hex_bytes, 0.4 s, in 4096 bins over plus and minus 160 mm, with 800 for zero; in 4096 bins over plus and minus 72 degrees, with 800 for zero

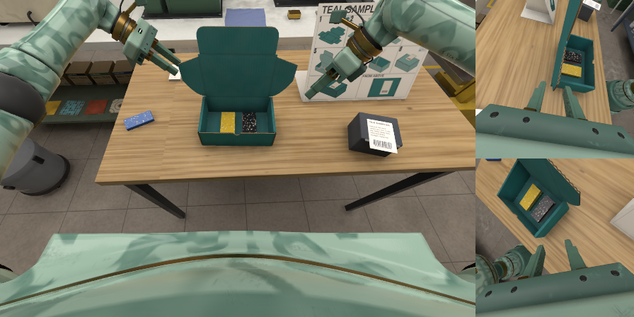R 206 342 393, -44 90 4, 54 22 81, 40. L -188 339 492, 70 71 -2, -2 -1 -100, 35. Base. Head 0 62. Camera 1379, 0 88 47, 100 0 0

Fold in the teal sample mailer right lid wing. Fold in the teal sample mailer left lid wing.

9A1A6E76C8B7986505AAC800800800800800800AF7800800800800800
